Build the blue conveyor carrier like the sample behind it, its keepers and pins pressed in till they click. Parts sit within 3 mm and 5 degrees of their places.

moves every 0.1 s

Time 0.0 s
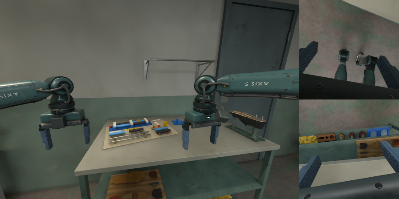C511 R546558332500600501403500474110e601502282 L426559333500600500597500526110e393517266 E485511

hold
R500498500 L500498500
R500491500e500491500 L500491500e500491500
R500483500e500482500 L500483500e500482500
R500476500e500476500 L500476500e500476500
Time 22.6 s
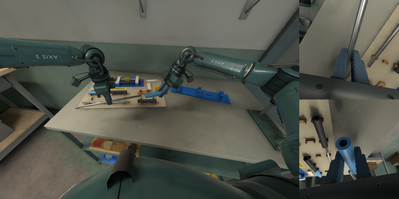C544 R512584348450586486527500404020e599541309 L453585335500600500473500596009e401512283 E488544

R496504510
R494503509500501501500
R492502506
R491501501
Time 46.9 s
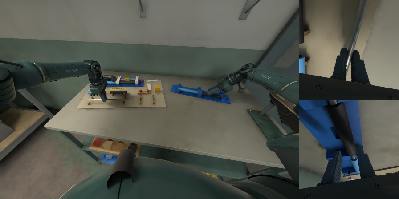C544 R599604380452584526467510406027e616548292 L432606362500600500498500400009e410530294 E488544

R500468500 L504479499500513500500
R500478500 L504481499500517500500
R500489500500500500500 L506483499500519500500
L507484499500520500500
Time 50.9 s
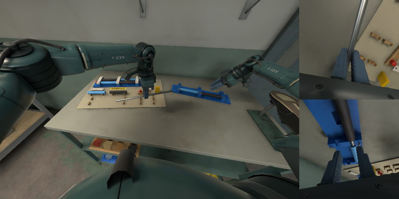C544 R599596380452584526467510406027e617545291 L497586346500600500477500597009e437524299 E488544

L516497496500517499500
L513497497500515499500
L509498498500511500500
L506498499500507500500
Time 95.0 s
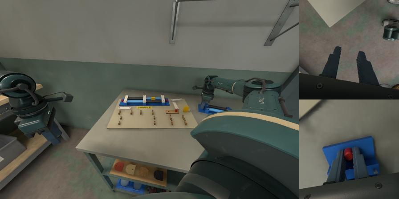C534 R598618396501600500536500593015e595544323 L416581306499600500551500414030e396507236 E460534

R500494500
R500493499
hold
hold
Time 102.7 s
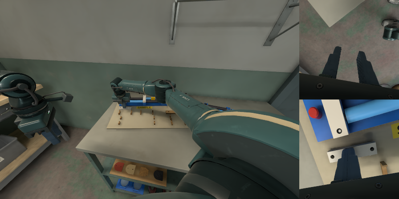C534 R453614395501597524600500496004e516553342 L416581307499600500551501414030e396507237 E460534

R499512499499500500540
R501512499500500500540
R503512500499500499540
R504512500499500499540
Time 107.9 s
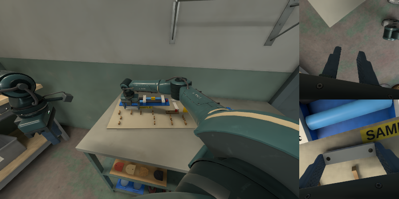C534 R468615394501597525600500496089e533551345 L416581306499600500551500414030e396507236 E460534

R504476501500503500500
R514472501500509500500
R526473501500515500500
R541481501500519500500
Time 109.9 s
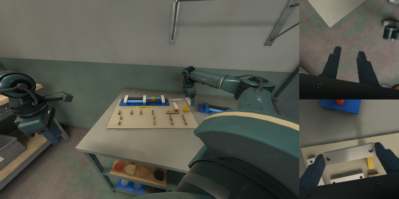C534 R574603395524597500503500400089e591544327 L416581306499600500551500414030e396507236 E460534

R559500501500523500500
R558502501500523499500
R553504501501521499500
R541504500501516500500
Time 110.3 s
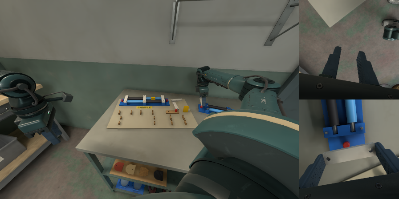C534 R597604395523597493471500404089e594544324 L416581306499600500551500414030e396507236 E460534

R527504500500511500500
R512503500
hold
R500500500
hold
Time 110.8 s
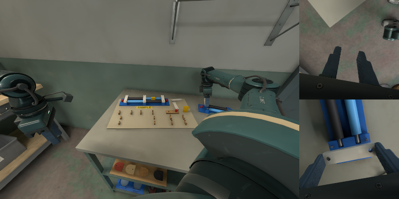C534 R602605395523597491465500406089e593544325 L416581306499600500551500414030e396507236 E460534

hold
R502501499501500500500
R504503498
R507505497501501501500
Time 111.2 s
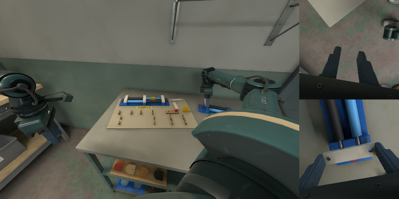C534 R603606394523597492465501406089e594544324 L416581306499600500551500414030e396507236 E460534

R507508497
R506509497
R504510498500500501500
R502511500
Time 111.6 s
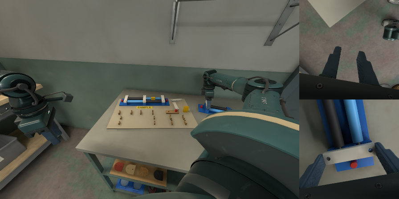C534 R605610393521597492464501407089e595544323 L416581306499600500551500414030e396507236 E460534

R500512500
R499513500
R500513500
R501512500
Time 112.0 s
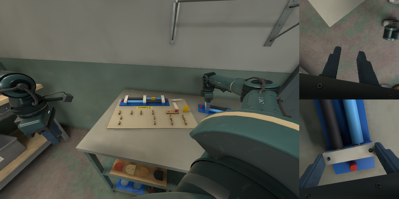C534 R605612394521597493464501407089e595545325 L416581307499600500551500414030e397507237 E460534

R501513500
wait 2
R501511500
R501508500
R501504500
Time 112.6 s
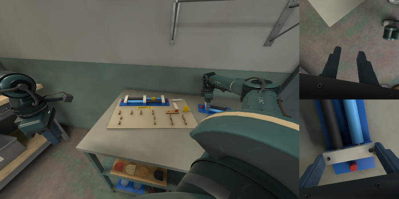C534 R605612394521597493464501407089e594545324 L416581307499600500551500414030e397507237 E460534

R501499500
R501496500
R501494500
R500494500
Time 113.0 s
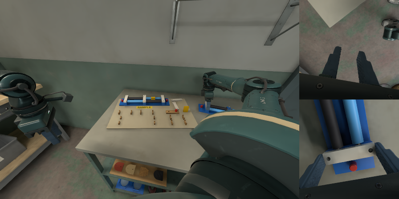C534 R605612393521597493464501407089e595544323 L416581306499600500551500414030e396507236 E460534

hold
hold
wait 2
R500499500
R500500500
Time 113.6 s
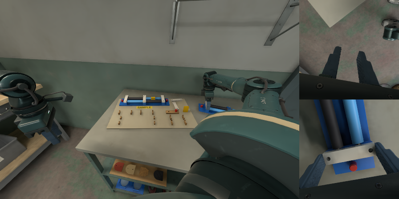C534 R605611394521598493464501407089e595544323 L416581306499600500551500414030e396507236 E460534

R500500499500499499511
hold
hold
R499500500500500500500
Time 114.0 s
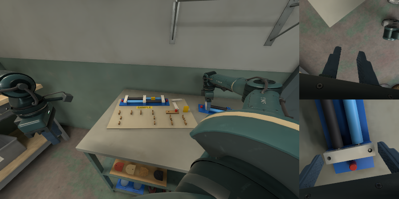C534 R605611393521597493465501406100e595544323 L416581307499600500551500414030e396507236 E460534

R499499501
R499492501500499500500
R498483501500497500506
R492481505500489500500
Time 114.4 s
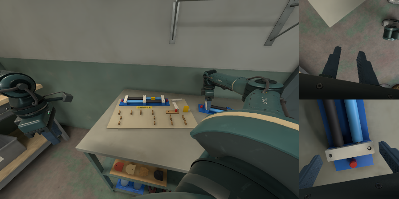C534 R605608394521597493466501406106e595544323 L416581306499600500551500414030e396507236 E460534

R484483510500480500500
R477491514500472500500
R474497516500468500500
R472501517500466499500
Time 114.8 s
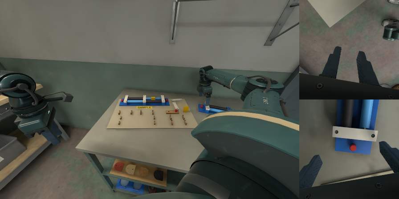C534 R597603399522597501502501400106e594543324 L416581306499600500551500414030e396507236 E460534

R471501518500465499500
R471500517500465500500
R471500517500466500500
R471501517500466500500
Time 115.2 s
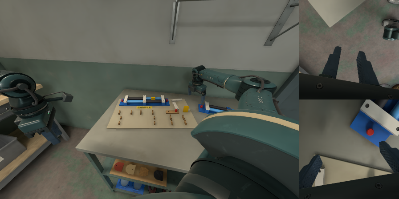C534 R584603406520597512550501413106e591544327 L416581306499600500551500414030e396507236 E460534

R470501517500465500500
R470500517500465500500
R471500517500466499500
R471501517501466500500
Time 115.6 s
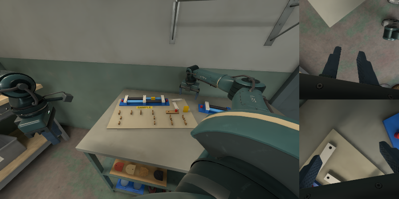C534 R572603413513597520585500447106e587546330 L416581306499600500551500414030e396507236 E460534

R470501516501465500500
R470500515501465500500e486501510
R471500515500467500500e482501511
R477500512500474500500e484500510
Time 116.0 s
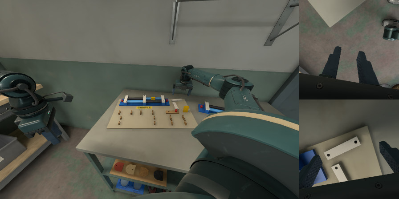C534 R560604420502597524600500494106e580547335 L416581307499600500551500414030e396507236 E460534

R484501508500481500500
R492500504501490500500
hold
hold
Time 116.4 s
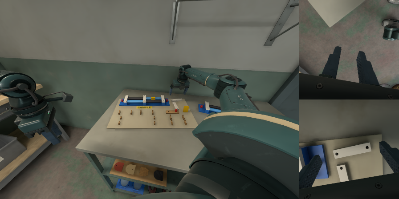C534 R556604422497597524599500511106e578547336 L416581306499600500551500414030e396507236 E460534

hold
R500500500
R500502500500500500497
R501507498
R501515496
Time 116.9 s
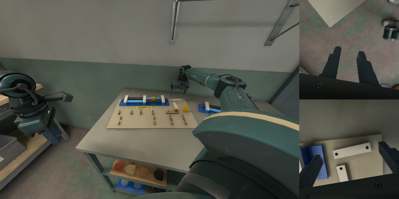C534 R556605422497597524599500511103e578547336 L416581306499600500551500414030e396507236 E460534

R502523495
R501526496499499500500
R501524497
R500519499
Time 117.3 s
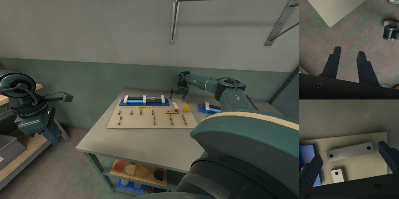C534 R556614420497597524599500512103e578550336 L416581306499600500551500414030e396507236 E460534

R500512500
R500506500
R500502500
hold
